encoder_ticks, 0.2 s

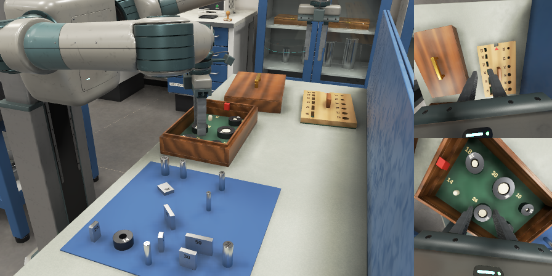R joints 97 13 -98 120 -87 81 77, 435 24 24, 0 0 -100, 48 -88 0, 56. L joints 108 44 -100 70 -79 96 -60, 706 402 166, 0 0 -100, 100 8 0, 32. Torso joints 637. Base. Camera 788 -891 484, -30 84 -45, 94 34 0
3154,2198,928,3413,1055,2966,2927,56,3274,2552,909,2850,1147,3143,1371,32,637,0,0,2048

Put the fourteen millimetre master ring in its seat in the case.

3170,2199,943,3416,1072,2974,2929,63,3274,2552,909,2850,1147,3143,1371,32,637,0,0,2048
